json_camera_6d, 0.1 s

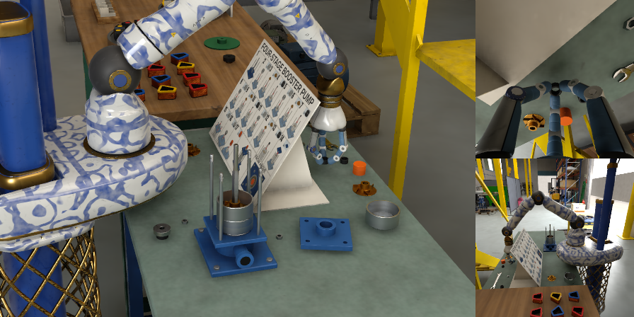R 219 -2 1975, -2 88 47, 81 -26 53, 15, tips 0 -14 146, 15 8 146, -13 8 146. Base. Camera 958, 2 -88 -47
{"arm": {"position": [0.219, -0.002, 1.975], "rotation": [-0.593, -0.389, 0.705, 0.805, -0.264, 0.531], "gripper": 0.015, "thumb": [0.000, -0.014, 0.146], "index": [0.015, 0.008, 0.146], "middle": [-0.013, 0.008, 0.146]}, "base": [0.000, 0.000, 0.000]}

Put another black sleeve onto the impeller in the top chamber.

{"arm": {"position": [0.236, -0.039, 1.960], "rotation": [-0.593, -0.389, 0.705, 0.805, -0.263, 0.531], "gripper": 0.000, "thumb": [0.000, -0.006, 0.142], "index": [0.004, 0.002, 0.141], "middle": [-0.003, 0.001, 0.140]}, "base": [0.000, 0.000, 0.000]}
